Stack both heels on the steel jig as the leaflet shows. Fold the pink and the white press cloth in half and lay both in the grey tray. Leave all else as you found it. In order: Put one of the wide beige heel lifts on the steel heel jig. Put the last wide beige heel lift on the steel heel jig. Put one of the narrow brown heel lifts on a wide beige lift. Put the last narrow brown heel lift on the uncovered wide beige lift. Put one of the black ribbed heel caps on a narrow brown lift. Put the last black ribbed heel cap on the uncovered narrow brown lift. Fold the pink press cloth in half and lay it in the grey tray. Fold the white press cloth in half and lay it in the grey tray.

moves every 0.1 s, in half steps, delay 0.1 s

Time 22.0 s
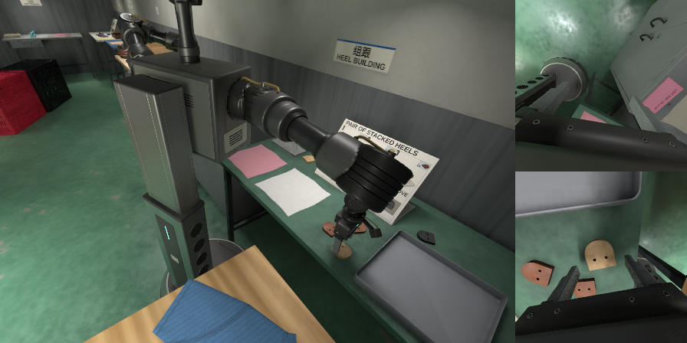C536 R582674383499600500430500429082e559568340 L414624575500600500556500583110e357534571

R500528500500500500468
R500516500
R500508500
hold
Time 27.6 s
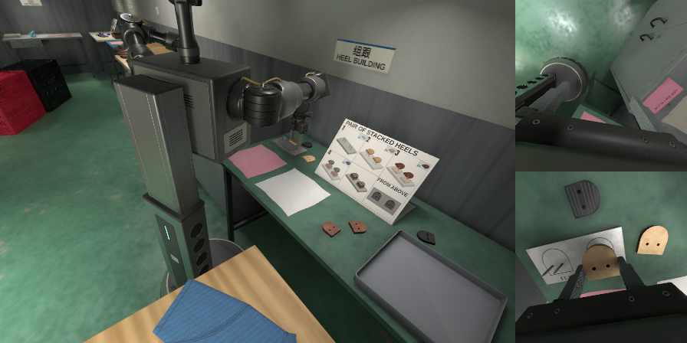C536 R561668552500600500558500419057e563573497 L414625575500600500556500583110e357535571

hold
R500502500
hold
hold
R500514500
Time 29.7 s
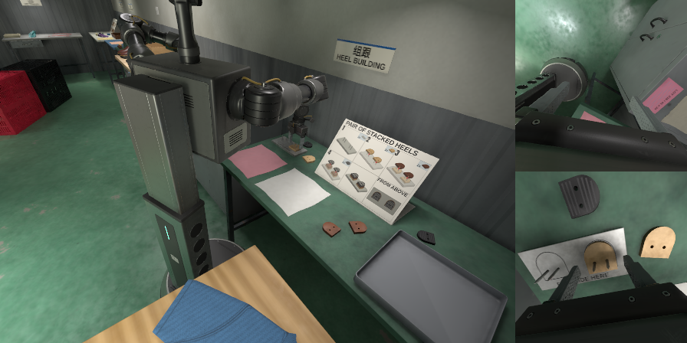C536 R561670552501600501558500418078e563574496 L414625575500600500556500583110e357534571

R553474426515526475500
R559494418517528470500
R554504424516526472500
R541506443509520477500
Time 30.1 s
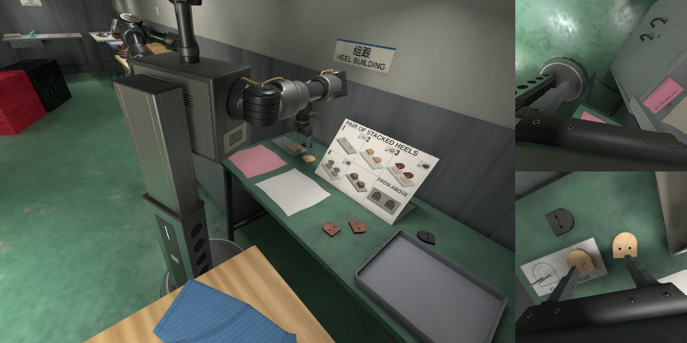C536 R571663537521597510542500409082e581567481 L414625575500600500556500583110e357534571

R528504459506514482500
R515502477
R507502489500502497500
hold
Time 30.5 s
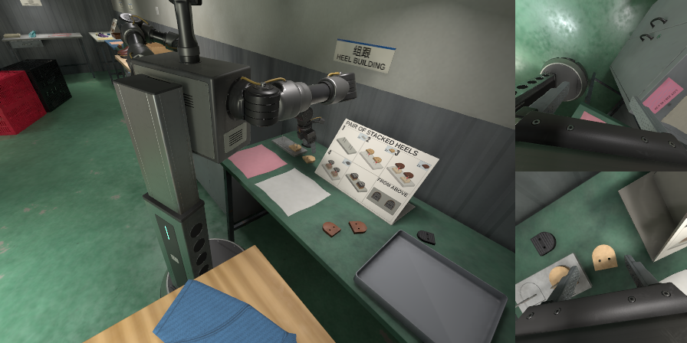C536 R576663530532594512534500406082e583568478 L414625575500600500556500583110e357534571

hold
hold
hold
hold
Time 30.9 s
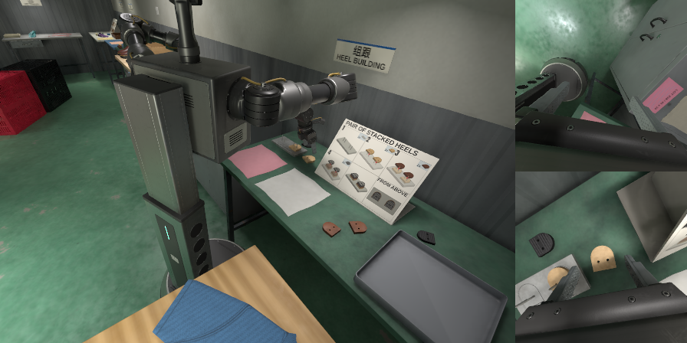C536 R577664529532594512534500406082e583568478 L414625575500600500556500583110e357534571

hold
R500520500
R499542498
R499558498
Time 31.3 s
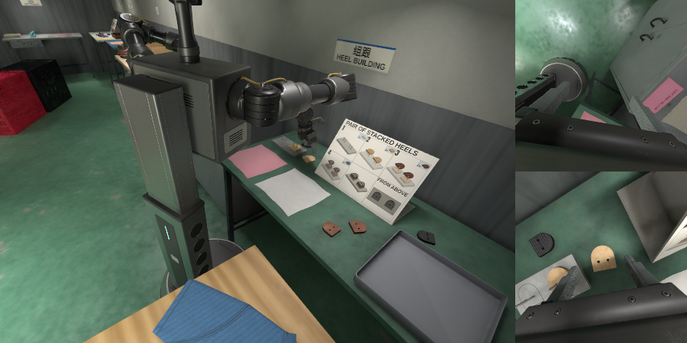C536 R577666529532594511534500406082e583571478 L414625575500600500556500583110e357534571

R500562500e488534510
R498554501e489534506
R498540501502500499468e493526504
R499524498e496518501
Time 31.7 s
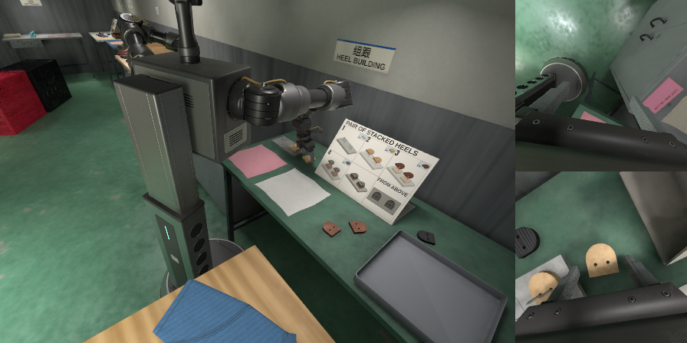C536 R576677529532594511534500406082e581577480 L414625575500600500556500583110e357534571

R500510500
R500502500
hold
hold
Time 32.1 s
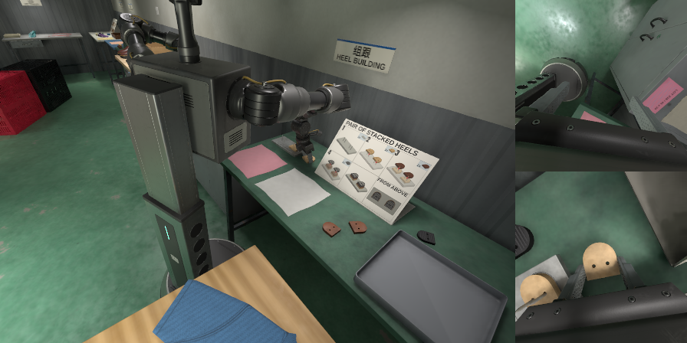C536 R576680529533594512534500406057e580579480 L414625575500600500556500583110e357534571

R499500498500500500492
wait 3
R502482499
R500458500
R498430504
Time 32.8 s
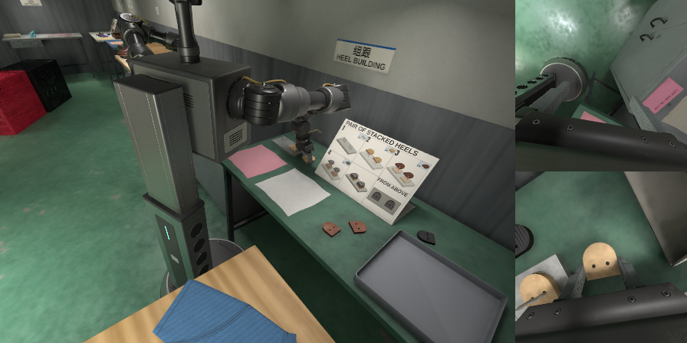C536 R576678529533594512534500406057e581576479 L414625575500600500556500583110e357534571

R490418513500498500500
R469434544500492500500
R446462576498486501500
R434486593497484500500e430490570
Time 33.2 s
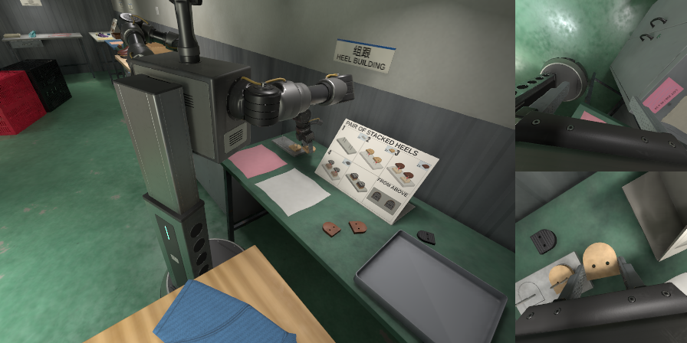C536 R574664533532594513536501407057e580569481 L414624575500600500556500583110e357534571

R429496599500482500500
R428502598502482499500
R428502595502482499500
R434500587502484499500
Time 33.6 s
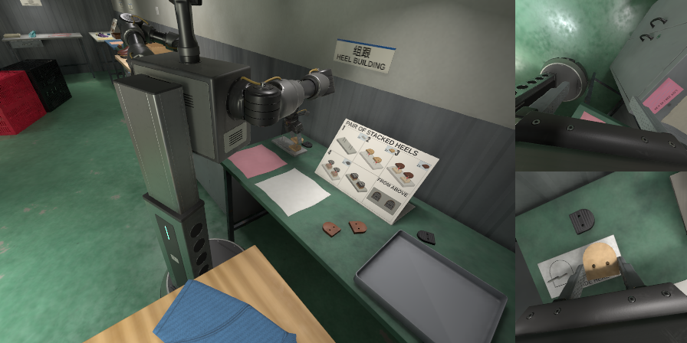C536 R559663554530594516548499412057e564569496 L414625575500600500556500583110e357534571

R441500579503486500500
R455500562503488500500
R470500542500492500500
R483500524500496500500
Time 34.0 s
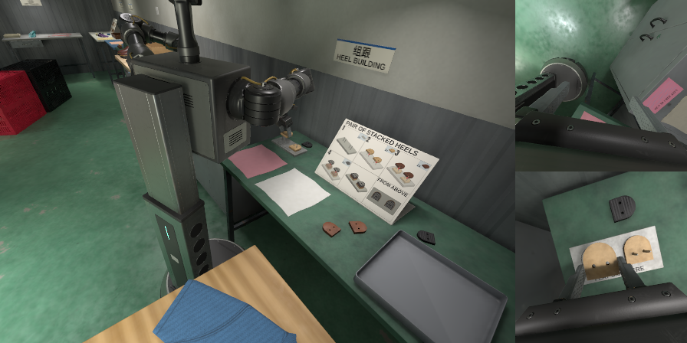C536 R547663571528594519557500418057e544572507 L414625575500600500556500583110e357534571

hold
hold
R502500499
hold
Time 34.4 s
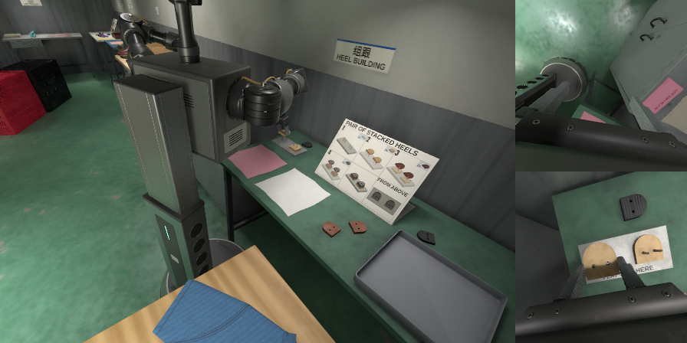C536 R545663573528594520558500419057e543573508 L414625575500600500556500583110e357534571

hold
hold
R499508498
R499516498
R499518498
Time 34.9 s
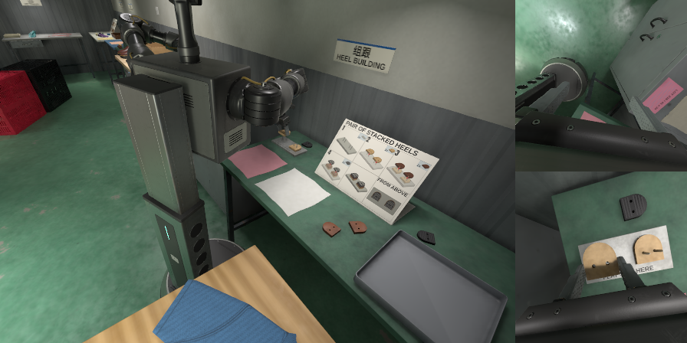C536 R545664573528594520558500419057e542574508 L414625575500600500556500583110e357534571

R499516498
R500512500
R500510500
R500506500
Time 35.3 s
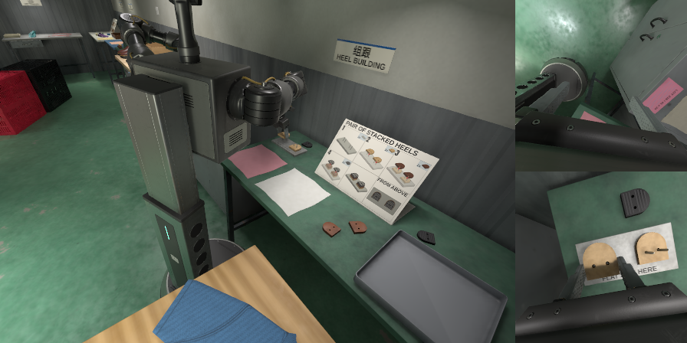C536 R545667573528594520558500419057e542576508 L414625575500600500556500583110e357534571

hold
hold
R500514500
R500528500
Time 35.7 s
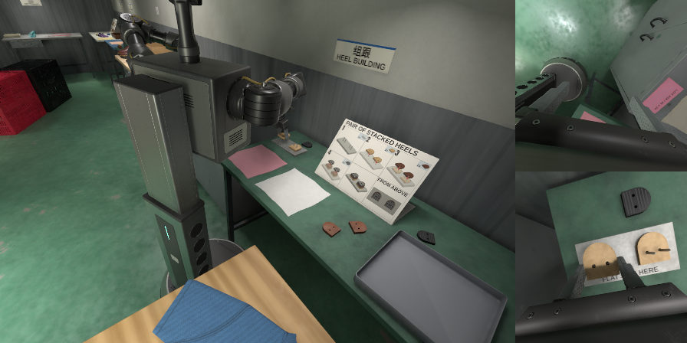C536 R545668573528594520558500419057e541576508 L414625575500600500556500583110e357534571

R500536500
R500532500
R500524500
R500512500500500500521
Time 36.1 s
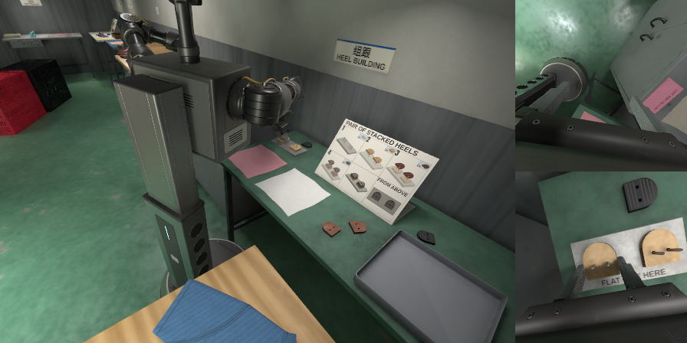C536 R545676573528594520558500419057e539582508 L414625575500600500556500583110e357534571

hold
hold
hold
R500496500
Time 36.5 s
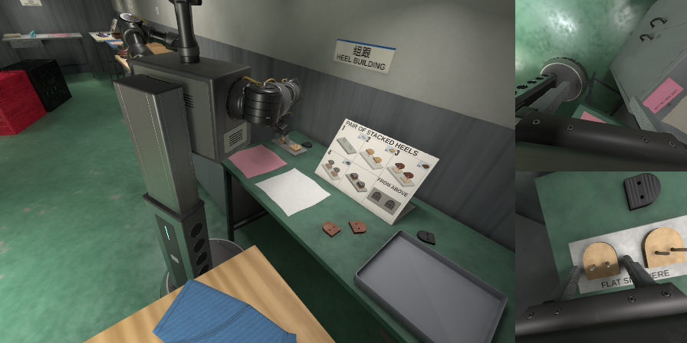C536 R545676573528594519558500419078e538583508 L414625575500600500556500583110e357534571

R502478499
R502454496
R505432481500496500500e550436488
R510424458500488500500
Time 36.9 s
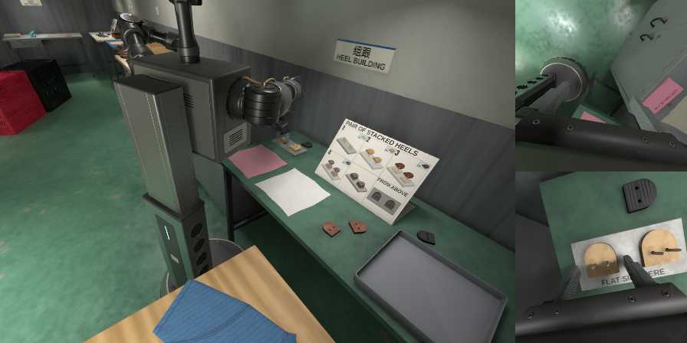C536 R545670573528594520558500419078e544575507 L414625575500600500556500583110e357534571

R520446424498478501500
R526478393497470505500
R530498375495466504500
R530504372495466504500
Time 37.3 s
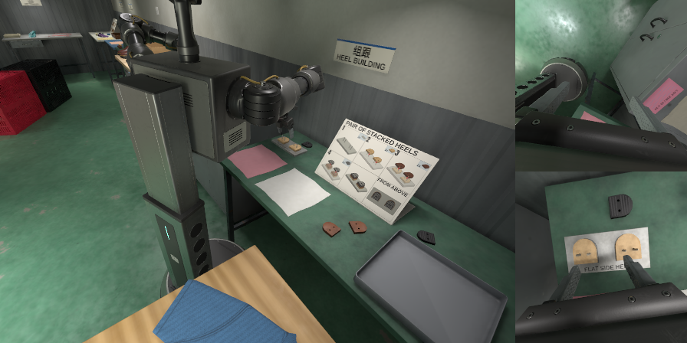C536 R549661555523594524571500430078e567566494 L414625575500600500556500583110e357534571

R528504374495466504500
R528504374495466504500e589486409
R528504374495466504500
R529504371494464502500
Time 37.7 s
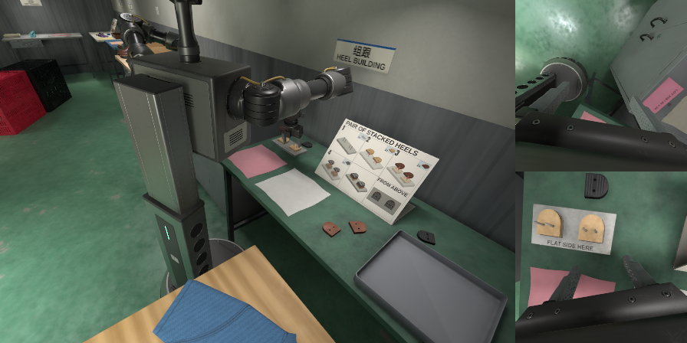C536 R554661532516595526585500447078e582563480 L414625575500600500556500583110e357534571

R528504374496464501500
R527506372496466501500
R527504372494466502500
R529504371494466502500e547504358
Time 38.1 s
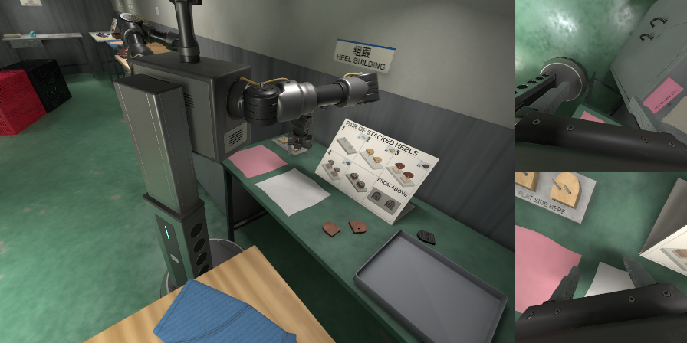C536 R559662506509596527596500470078e596563456 L414625575500600500556500583110e357534571

R527504375497466503500
R527504375496466501500e522522335
R528504374496466501500
R530502375496466501500
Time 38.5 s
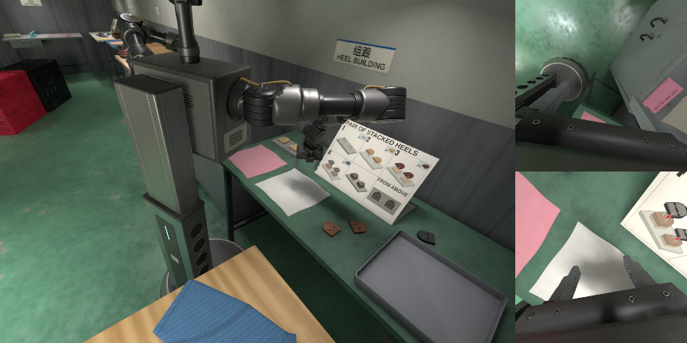C536 R565662475501597525600500498078e603567414 L414625575500600500556500583110e357534571

R528502374494466499500
R528502374496464498500
R528504374496464498500
R530504372494466499500
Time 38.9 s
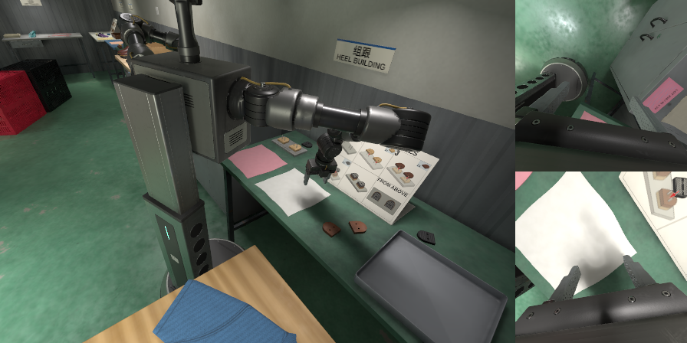C536 R570663452496597522598500521078e597568387 L414625575500600500556500583110e357534571

R530502375496466501500
R528502376497466500500e413508380
R526504383496468498500e418508399
R524504393496470498500
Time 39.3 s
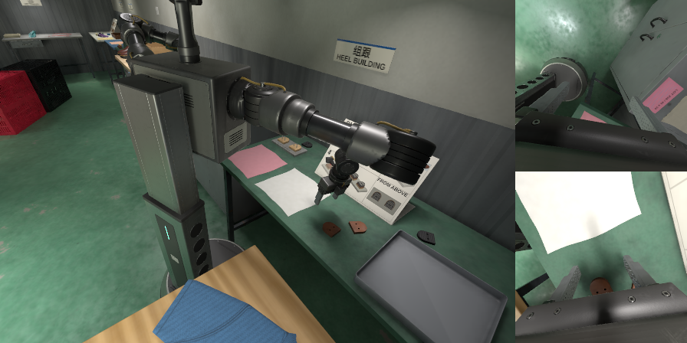C536 R576664422491598517588500547078e575570353 L414625575500600500556500583110e357534571

R520502414496476498500
R515500439497484497500
R509500470499490498500
R504500489
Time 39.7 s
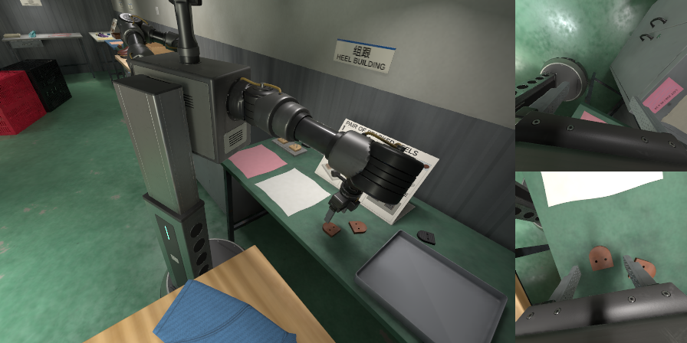C536 R580664405490598514580500560078e567569345 L414625575500600500556500583110e357535571

hold
hold
hold
R500500500
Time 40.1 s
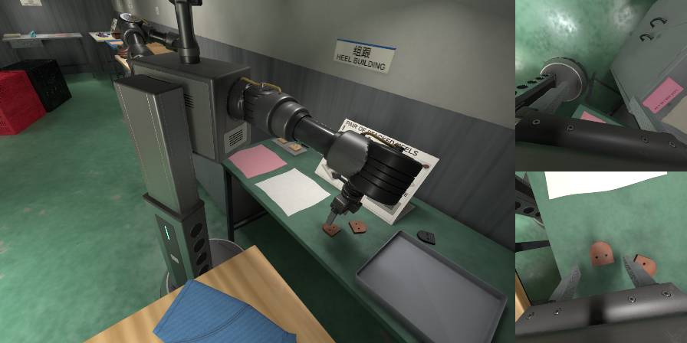C536 R580664405489598514579500561078e567569345 L414625575500600500556500583110e357535571

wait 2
R500522500
R499544498
R499558498e517516517
R500558500500498500500e525510524
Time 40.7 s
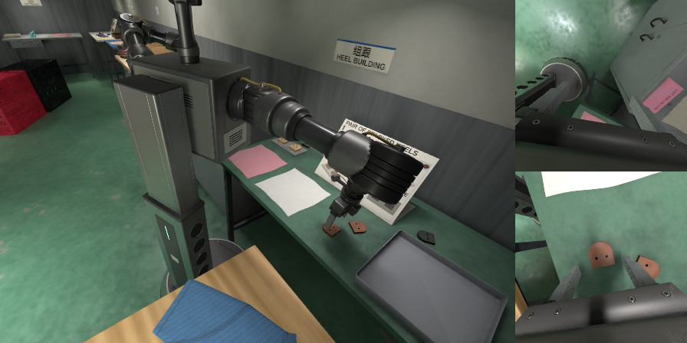C536 R580670405489598514579500561078e569570347 L414625575500600500556500583110e357534571

R501552502e531496529
R497542500500500500469e532488530
R498524501e522488521
Re510492510
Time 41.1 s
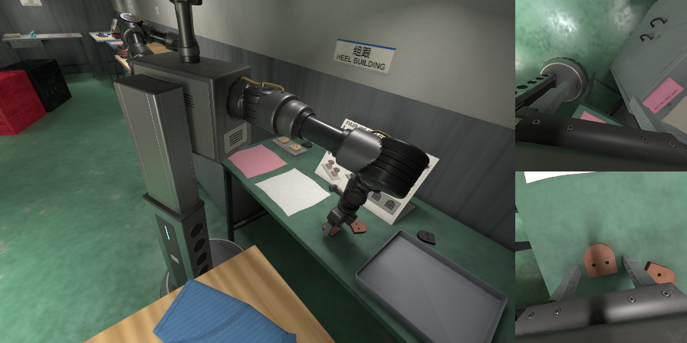C536 R580680405489598513579501561078e576569353 L414625575500600500556500583110e357534571

hold
R500500500
hold
hold
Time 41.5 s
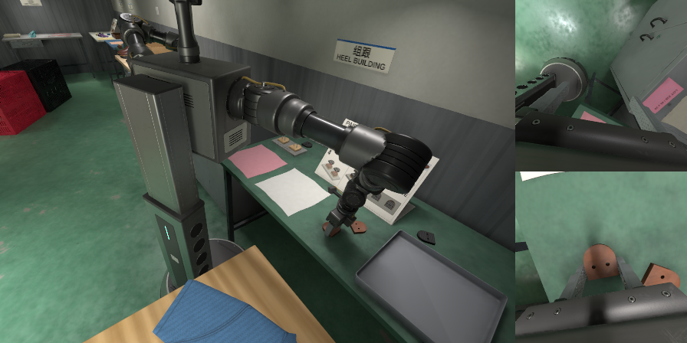C536 R580681405489598514579500561054e576568353 L414625575500600500556500583110e357534571

hold
R500500500500500500490
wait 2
R500478500e494490492
R498454504e487480485
R495430522500506500500
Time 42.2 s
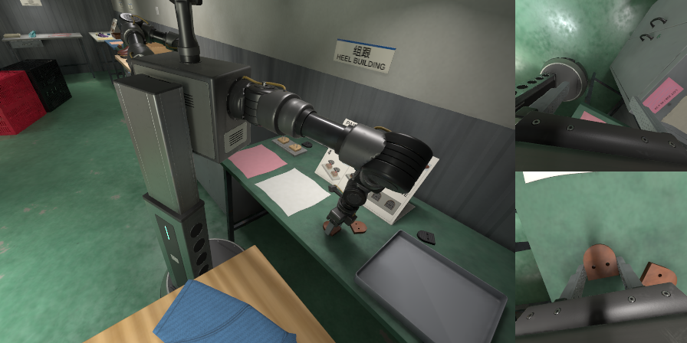C536 R580678405489598514579500561054e576567353 L414625575500600500556500583110e357534571

R488420546500512500500
R481438580500522500500
R476466610500530500500
R474486627500534500500
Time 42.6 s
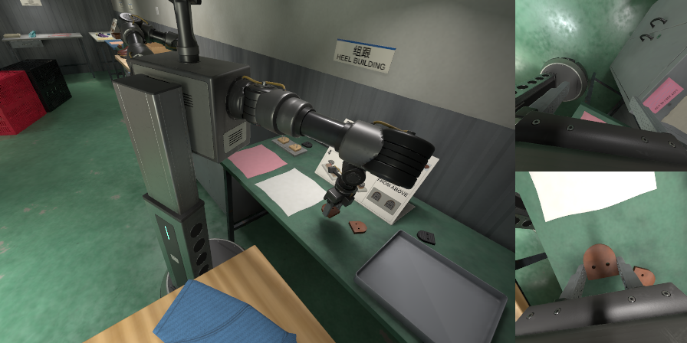C536 R577664417492599515586500551054e575565352 L414625574500600500556500583110e357534571

R474496627500534500500
R472500626500534500500
R470500625500534500500
R470500625500534500500
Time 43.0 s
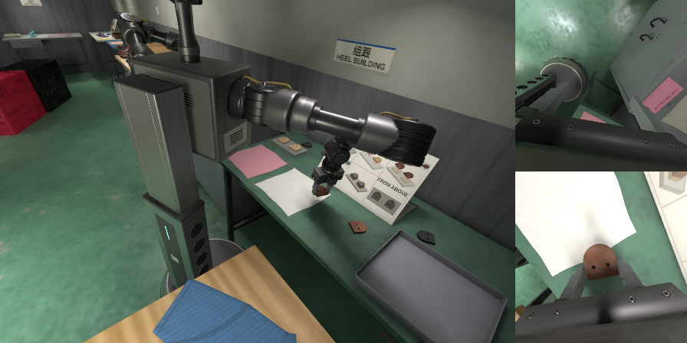C536 R572663444495599516596500529054e593569377 L414625575500600500556500583110e357534571

R472500626503536500500e540510663
R473500628502536499500e526506670
R473498625500534500500e508504664
R469498623500534500500
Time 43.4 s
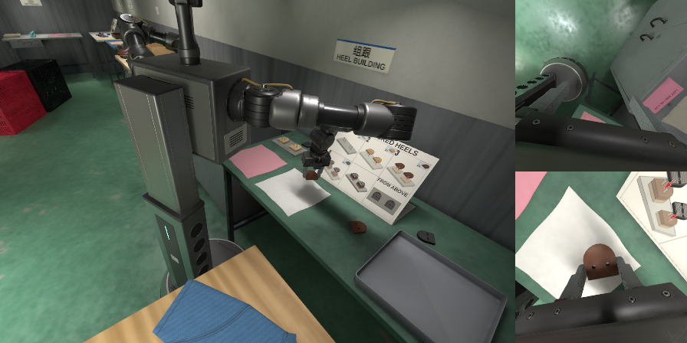C536 R567663471500598517600500504054e603572411 L414624575500600500556500583110e357535570

R470500625500534500500
R472498626502536499500e471488648
R473500625502536499500
R473500622502534499500
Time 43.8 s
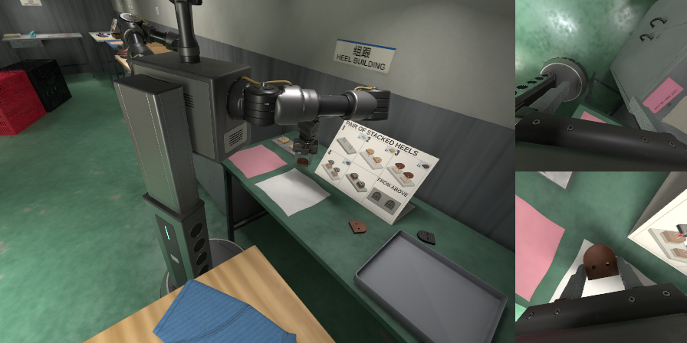C536 R561663498504598517598500478054e600571444 L414625575500600500556500583110e357534571

R472500624500534500500
R471498622500534500500
R470498625502534499500
R472500624502534499500
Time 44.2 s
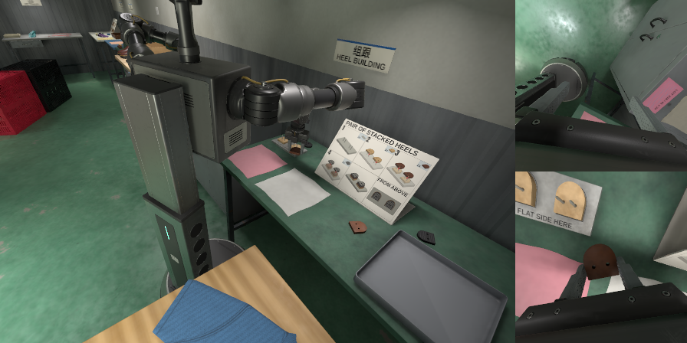C536 R555664527508599515588500452054e585572475 L414625575500600500556500583110e357534571

R472500624502534499500
R472500624502534499500
R472500624502534499500
R474500617502532499500
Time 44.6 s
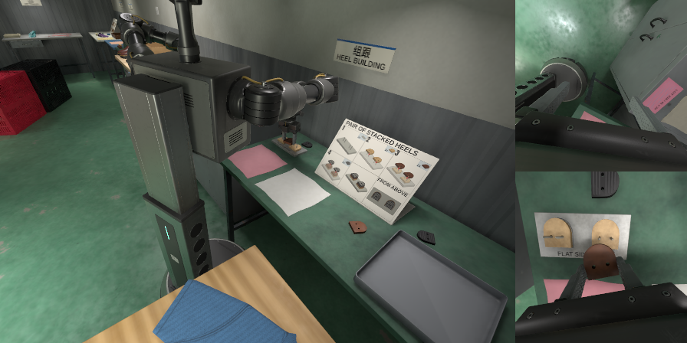C536 R549664554512599512573500431054e565574495 L414625575500600500556500583110e357534571

R477500604502528499500e376502573
R485500582502522499500e383502559
R490496560502516499500
R495496532502510499500
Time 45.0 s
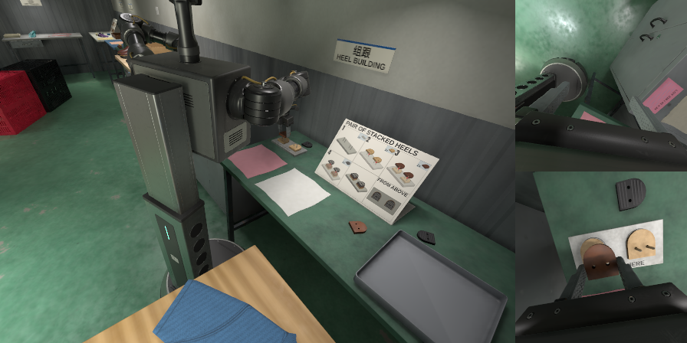C536 R545664572513599510560500420054e541575508 L414625575500600500556500583110e357534571

R502498512
hold
hold
hold
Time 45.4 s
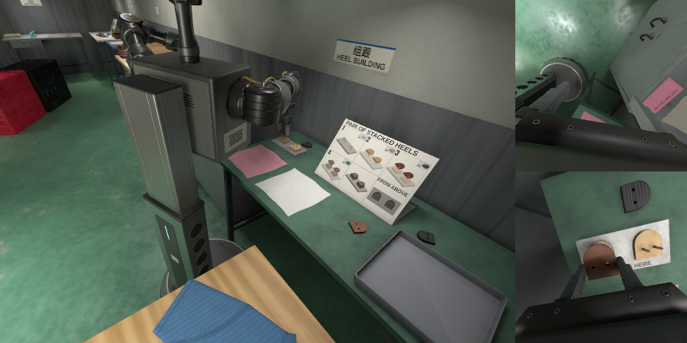C536 R545664573514599510558500419054e537576509 L414625575500600500556500583110e357534571

hold
hold
hold
hold
R499508498
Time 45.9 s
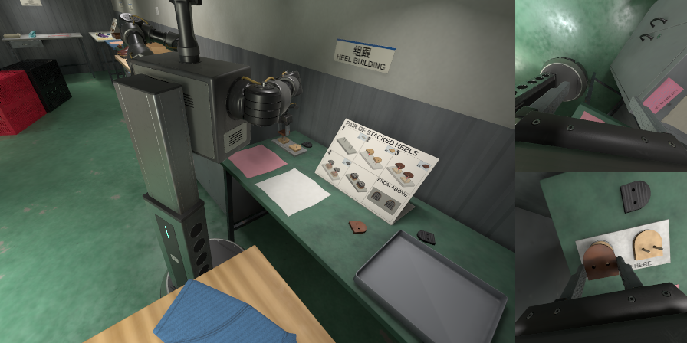C536 R545664573514599510558500419054e537576509 L414625575500600500556500583110e357534571

R499516498
R499518498
R500516500
R500514500
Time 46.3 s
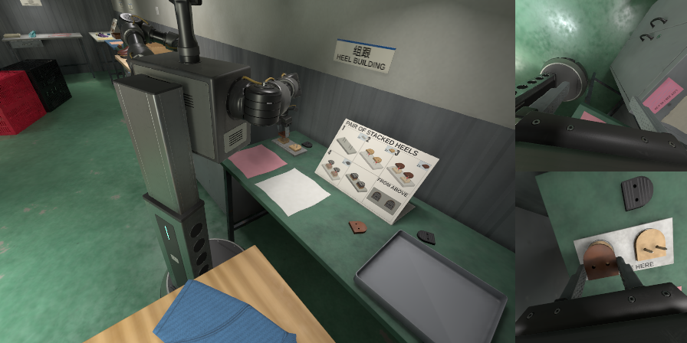C536 R545667573514599510558500419054e537578509 L414625575500600500556500583110e357534571

R500512500
hold
R500502500
hold
